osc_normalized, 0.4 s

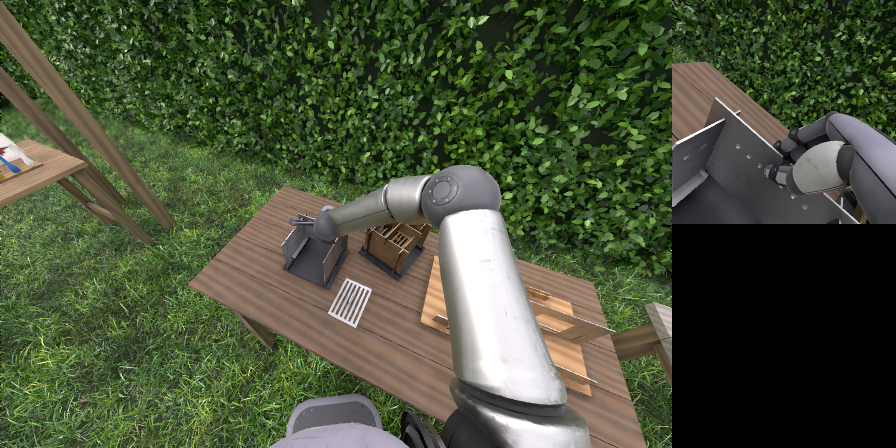R 613 -7 952, 25 24 -94, 91 -39 14, 0, tips 12 34 104, 20 46 105, 4 43 104, -9 37 47. Base. Camera 130 -8 1496, 66 -6 -75, -9 -100 0

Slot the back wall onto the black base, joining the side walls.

[0.005, -0.004, -0.045, 0.000, 0.000, 0.000, 1.00, 0.000, 0.000, 0.000, 0.000, 0.000, 0.000, 0.000, 0.000, 0.000, 0.000, 0.000, 0.000, 0.000, 0.000, 0.000]
